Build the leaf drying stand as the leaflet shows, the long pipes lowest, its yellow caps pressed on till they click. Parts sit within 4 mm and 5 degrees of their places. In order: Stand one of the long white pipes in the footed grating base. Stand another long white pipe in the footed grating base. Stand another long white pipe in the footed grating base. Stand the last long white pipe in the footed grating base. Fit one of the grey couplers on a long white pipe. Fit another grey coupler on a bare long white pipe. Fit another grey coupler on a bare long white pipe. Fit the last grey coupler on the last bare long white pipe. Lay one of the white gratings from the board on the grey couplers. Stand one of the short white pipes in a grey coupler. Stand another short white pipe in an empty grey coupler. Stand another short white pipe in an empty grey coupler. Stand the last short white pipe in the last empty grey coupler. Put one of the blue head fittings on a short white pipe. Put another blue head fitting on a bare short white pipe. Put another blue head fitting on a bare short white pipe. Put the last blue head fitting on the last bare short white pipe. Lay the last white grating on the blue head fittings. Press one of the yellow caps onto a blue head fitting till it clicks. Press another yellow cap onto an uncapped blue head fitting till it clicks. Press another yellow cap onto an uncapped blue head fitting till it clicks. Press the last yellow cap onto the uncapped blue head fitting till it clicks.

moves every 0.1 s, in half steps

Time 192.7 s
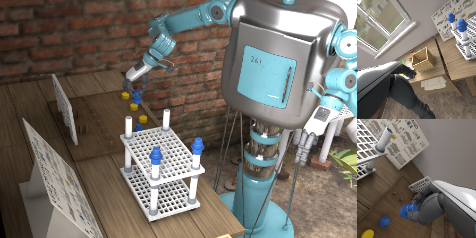C532 R479699618499597522408508462016t515529624i521560625m504559626e498661689 L610681511500600500559500581096t515512623i521394624m504394625e681678536

R533422411490448497500t500507498
R538428416485446494500
R548436419480444491500
R558444420479446489500
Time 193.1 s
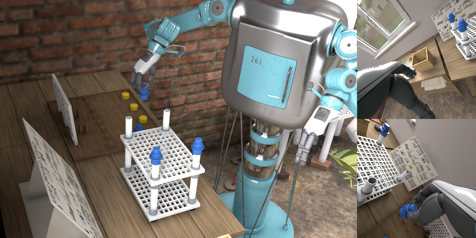C532 R487684599495599512430505429016t515529624i521560625m504559626e493662677 L610681511500600500559500581096t515512623i521394624m504394625e681678536

R572456420481448488500
R579472424485456490500
R575494436490466493500
R561512453495478497500
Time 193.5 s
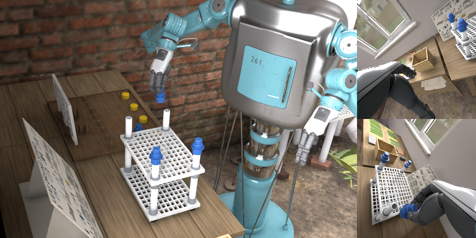C532 R502678583500600501456501410016t515529624i521560625m504559626e492667664 L610681511500600500559500581096t515512623i521394624m504394625e681678536

R536524474t501506499i500497499
R517524489498498499500t501505500i500498500
hold
Rt500505499
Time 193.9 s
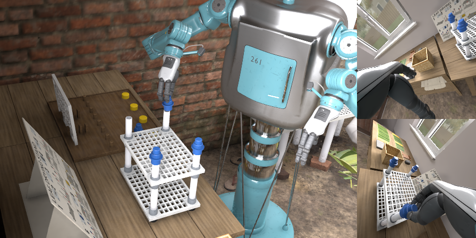C532 R507682579500600500460500408017t516528625i521561625m504559625e494670661 L610681511500600500559500581096t515512623i521394624m504394625e681678536

hold
hold
R500502500
R502504501499500506500
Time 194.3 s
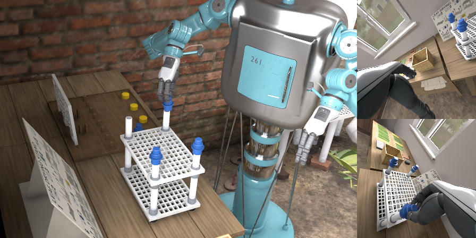C532 R507682579500600500460500408016t516528624i521561625m504559625e494670661 L610681511500600500559500581096t515512623i521394624m504394625e681678537

R502506501500500509500
R501510503501500507500
R500512500
R500512500
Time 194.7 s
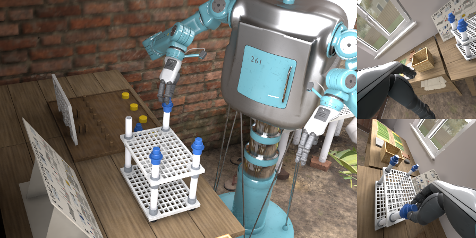C532 R507684580495600500460498408016t516528624i521561625m504559625e495671662 L610681511500600500559500581096t515512623i521394624m504394625e681678537

R500512500
R500512500
R500512500
R500510500
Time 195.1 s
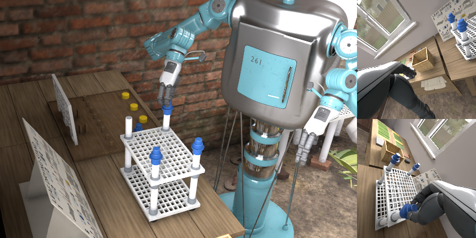C532 R507686580495600500460498408016t516528624i521561625m504559625e496671663 L610681511500600500559500581096t515512623i521394624m504394625e681678537

R500510500
R500512500
R500510500
hold
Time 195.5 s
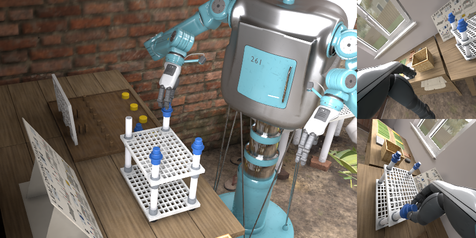C532 R507688580495600500460498408017t516528624i521560625m504559625e496672664 L610681511500600500559500581096t515512623i521394624m504394625e681678537

hold
hold
Rt501507498m500497499
hold
Rt501508498i500497499m500496499
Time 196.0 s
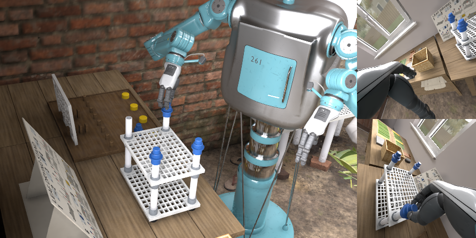C532 R507688580495600500460498408016t516529624i521561625m504559626e496672664 L610681511500600500559500581096t515512623i521394624m504394625e681678537

Rt500506499m500497499
Rt500502500i500499500m500499500
R500500500t500499500i500501500m500501500
Rt500499500m500502500
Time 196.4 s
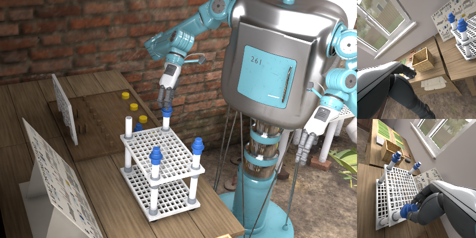C532 R507688580495600500460498408019t516527624i522562625m504560626e496672664 L610681511500600500559500581096t515512623i521394624m504394625e681678537

Rt500498500i500502500m500502500
R500498500t500497500i500503500m500503500
R500494500t500495500i500507500m500506500
R498484499t500490500i500511500m500513500
R497472501t500494500
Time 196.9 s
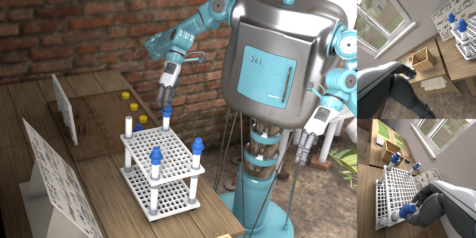C532 R507686580495600500460498408036t516520624i522571626m504570626e496671663 L610681511500600500559500581096t515512623i521394624m504394625e681678537

R479464509500506500500t500497500i499505500
R459466521500514500500m500502499
R435488542499522497500
R421516564499528497500
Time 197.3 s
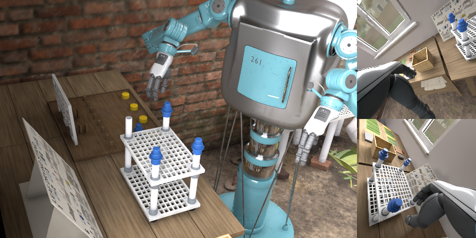C532 R497682586497600500450498414040t515519624i521574625m504574625e493667668 L610681511500600500559500581096t515512623i521394624m504394625e681678537

R427544579498532499500
R443566585500536500500e535476614
R459582587500540500500e551496600
R470592586499542497500e568514586
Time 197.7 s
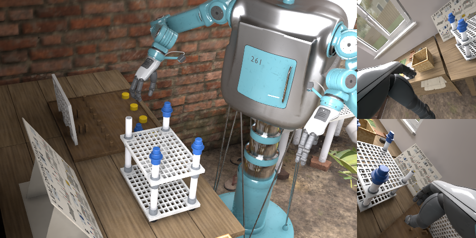C532 R486696604498600500428498430040t515519624i521574625m504574625e500662691 L610681511500600500559500581096t515512623i521394624m504394625e681678537

R477600585499542497500
R481606583500542500500
R484610577500540500500
R488612570501538498500
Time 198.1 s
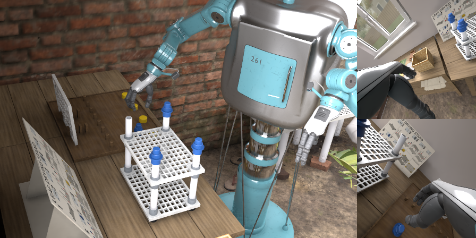C532 R482718621499600499411499454040t515519624i521574625m504574625e518669704 L610681511500600500559500581096t515512623i521394624m504394625e681678537

R491608559501532498500e567534515
R494596545500524500500
R497572528500514500500
R500548513
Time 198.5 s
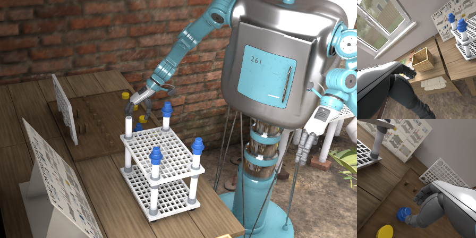C532 R481736629500600499405500468040t515519624i521574625m504574625e530675705 L610681511500600500559500581096t515512623i521394624m504394625e681678537

R501526503
hold
hold
hold
R500504500t500505500i500495500m500496500
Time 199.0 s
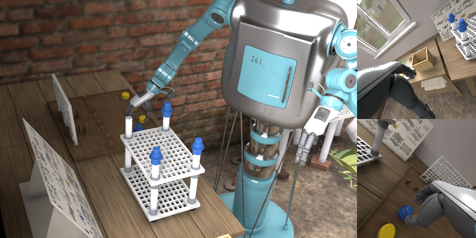C532 R481739629500600500405500468040t515519624i521574625m504574625e531676705 L610681511500600500559500581096t515512623i521394624m504394625e681678537

R498512499t500506500
R498520499i500494500m500496500
R500522500t500505500i500494500m500496500
R500520500t500504500i500494500m500496500
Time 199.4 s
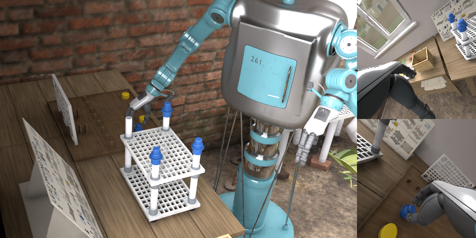C532 R481742629500600500405500468028t516525624i521567626m504569625e532678704 L610681511500600500559500581096t515512623i521394624m504394625e681678537

R500514500t499504500i500494500m500496500
Rt499505500i500494500m500496500
R500502500t500505500i500494500m500496500
Rt500499500i500499500m500496501
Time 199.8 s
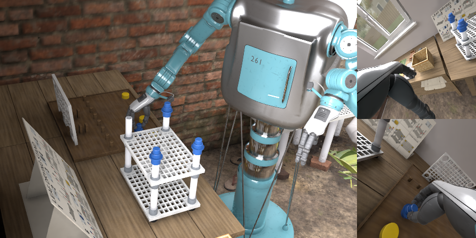C532 R481744629500600500405500468019t515529625i521561626m504564625e532679703 L610681511500600500559500581096t515512623i521394624m504394625e681678537

Rt500499499i500500499m500496500
Rm500495500
Rm500494500
Rm500497500
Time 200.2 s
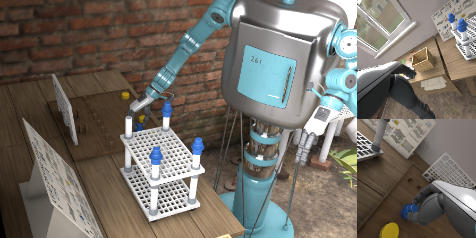C532 R481744629500600500405500468018t515527624i521561625m504559626e532679703 L610681511500600500559500581096t515512623i521394624m504394625e681678537

R500492500t501505499i500497499m500500499
R500478500t501510498i500495498m500499498
R498454490500496500500i500495499
R498426474500490500500t500505499i500497499e459474505
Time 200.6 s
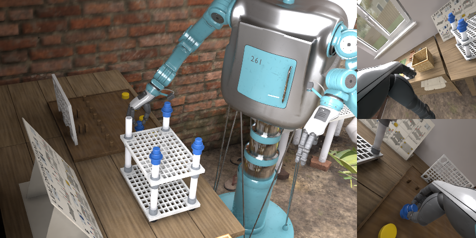C532 R481739629500600499406500467016t515529624i521560625m504560625e531677704 L610681511500600500559500581096t515512623i521394624m504394625e681678537

R497404455500484500500
R496390439501480498500
R494386426501476498500t500506499i500496499
R495386420500472500500
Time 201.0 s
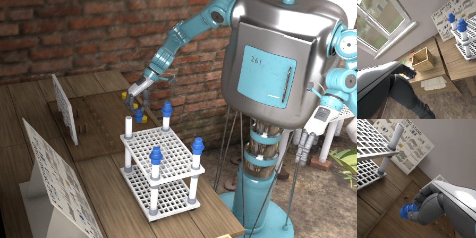C532 R480717617500600500411500454016t515529624i521561625m504559625e517672700 L610681511500600500559500581096t515512623i521394624m504394625e681678537

R494390418500470500500t501507499i499495499
R494392418500472500500t501506499i499496499
R494394413501472498500t501507498i499495498
R493398406499472497500t500505499i500495499
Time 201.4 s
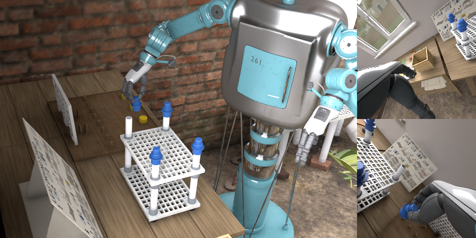C532 R478694599500600501423501437015t515529624i521561625m504559625e499666685 L610681511500600500559500581096t515512623i521394624m504394625e681678537

R492408396498472499500t500504499i500496499m500499500
R490424386498474499500
R491448384498478499500
R494476392497482501500t501505499
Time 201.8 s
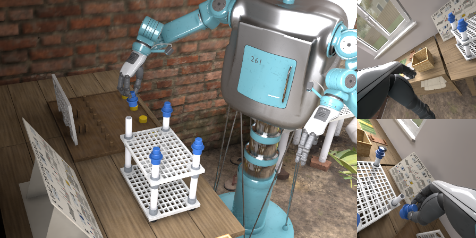C532 R476679576502600501436502423016t515529624i521561625m504559625e491665659 L610681511500600500559500581096t515512623i521394624m504394625e681678537

R496504418497488501500t501506499
R496520452i500495498
R497522480t501507498
Rt501506499i499496499
